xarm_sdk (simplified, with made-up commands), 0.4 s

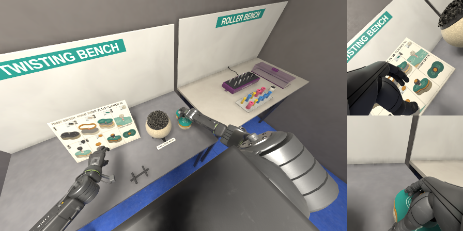R 579 -371 75, 36 36 -86, 74 -67 3, 77, tips 12 -6 105, 17 84 106, 4 84 106, -10 87 102, -23 83 88. L 469 149 191, 43 -7 -90, -84 32 -43, 41, tips 12 -12 104, 20 -66 106, 5 -67 105, -8 -34 55, -18 -33 50. Base. Head -31 52. Camera 117 -39 790, 53 -32 -79, -52 -85 0
right.set_servo_cartesian([579.0, -370.9, 75.2, 178.0, -30.6, 48.8])
right.set_gripper_position(812)
right.move_thumb(12.2, -5.5, 104.6)
right.move_index(17.4, 84.3, 105.8)
right.move_middle(3.8, 83.9, 105.6)
right.move_ring(-10.5, 87.2, 102.1)
right.move_little(-22.8, 83.5, 88.1)
left.set_servo_cartesian([468.8, 149.3, 191.4, -154.6, 4.8, -108.7])
left.set_gripper_position(436)
left.move_thumb(12.4, -12.3, 104.3)
left.move_index(19.7, -65.9, 105.6)
left.move_middle(5.4, -66.7, 105.3)
left.move_ring(-8.0, -33.6, 55.3)
left.move_little(-17.7, -32.6, 50.1)
base.move(0.0, 0.0, 0.0)
head.move(-31.3, 52.0)

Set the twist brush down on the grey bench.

right.set_servo_cartesian([579.2, -370.7, 85.4, 178.0, -30.8, 48.8])
right.set_gripper_position(850)
right.move_thumb(13.2, -10.5, 103.6)
right.move_index(17.3, 89.4, 104.3)
right.move_middle(3.8, 89.9, 105.6)
right.move_ring(-10.5, 90.0, 102.1)
right.move_little(-23.8, 87.5, 86.1)
left.set_servo_cartesian([469.0, 149.2, 191.3, -154.6, 4.8, -108.7])
left.set_gripper_position(438)
left.move_index(19.7, -66.1, 105.6)
left.move_middle(4.9, -66.8, 105.2)
left.move_ring(-8.0, -33.7, 55.4)
left.move_little(-17.2, -32.7, 49.5)
head.move(-31.2, 52.0)
